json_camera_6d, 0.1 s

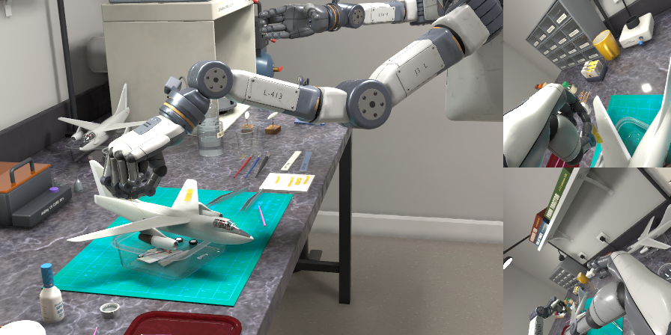R 82 -327 1531, -25 29 -92, -97 -5 25, 96, tips 15 -12 123, 21 106 124, 4 106 125, -13 107 122, -28 104 102. L -185 52 1064, -12 97 21, 88 1 47, 0, tips 18 -39 106, 19 -50 108, 7 -45 63, -10 -43 56, -22 -42 51. Camera 505, -4 -95 -32
{"right": {"position": [0.082, -0.327, 1.531], "rotation": [-0.031, -0.955, -0.295, -0.967, -0.045, 0.249], "gripper": 0.096, "thumb": [0.015, -0.012, 0.123], "index": [0.021, 0.106, 0.124], "middle": [0.004, 0.106, 0.125], "ring": [-0.013, 0.107, 0.122], "little": [-0.028, 0.104, 0.102]}, "left": {"position": [-0.185, 0.052, 1.064], "rotation": [-0.451, -0.237, 0.861, 0.885, 0.008, 0.466], "gripper": 0.000, "thumb": [0.018, -0.039, 0.106], "index": [0.019, -0.050, 0.108], "middle": [0.007, -0.045, 0.063], "ring": [-0.010, -0.043, 0.056], "little": [-0.022, -0.042, 0.051]}}

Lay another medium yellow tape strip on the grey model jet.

{"right": {"position": [0.082, -0.327, 1.531], "rotation": [-0.031, -0.955, -0.295, -0.967, -0.045, 0.249], "gripper": 0.096, "thumb": [0.015, -0.012, 0.123], "index": [0.021, 0.106, 0.124], "middle": [0.004, 0.106, 0.125], "ring": [-0.013, 0.107, 0.122], "little": [-0.028, 0.104, 0.102]}, "left": {"position": [-0.185, 0.054, 1.066], "rotation": [-0.450, -0.236, 0.861, 0.885, 0.010, 0.465], "gripper": 0.000, "thumb": [0.018, -0.042, 0.104], "index": [0.021, -0.046, 0.105], "middle": [0.007, -0.045, 0.063], "ring": [-0.010, -0.042, 0.056], "little": [-0.022, -0.042, 0.051]}}
